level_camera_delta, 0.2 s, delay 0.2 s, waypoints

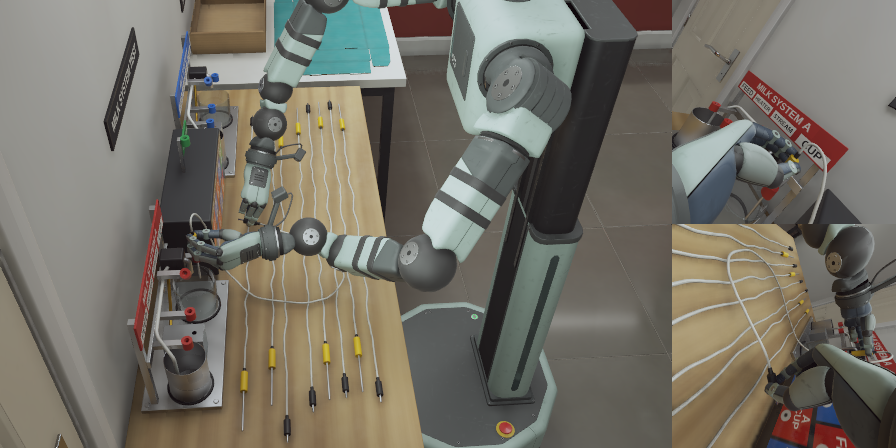R -172 990 1080, -35 94 -2, 6 0 -100, 0, tips 18 32 104, 13 50 105, 6 38 53, -9 32 49. L -242 869 896, -92 1 39, 39 3 92, 6, tips 13 -31 104, 20 -49 105, 6 -50 105, -9 -36 47. Base. Camera 1039, 1 68 73, 100 -1 0

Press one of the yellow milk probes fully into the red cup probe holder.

R499501499t500509497i502491497r500500500 L502514502499500500494t507460472i496522488m497521487r500500500 B501499500
